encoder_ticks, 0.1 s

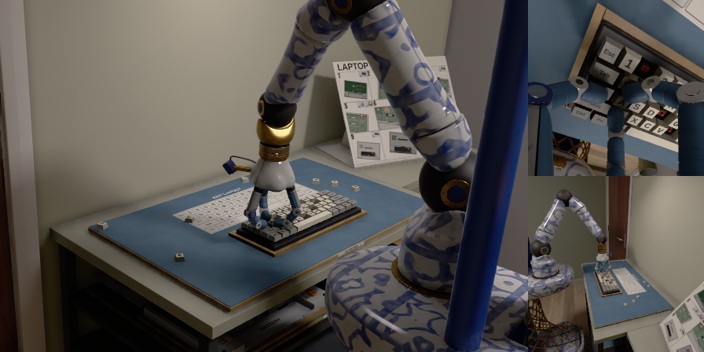R joints -31 28 -35 123 27 36 69, 438 7 43, 0 0 -100, -3 -100 0, 18, tips 0 -18 132, 15 7 132, -15 8 132. Torso joints 543. Base. Camera -382 976 635, 61 -71 -36, -74 -67 6
1696,2369,1650,3447,2357,2461,2830,18,0,-18,132,15,7,132,-15,8,132,543,0,0,2048

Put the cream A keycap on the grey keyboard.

1697,2369,1651,3447,2357,2461,2830,22,0,-19,133,17,10,132,-17,10,133,543,0,0,2048
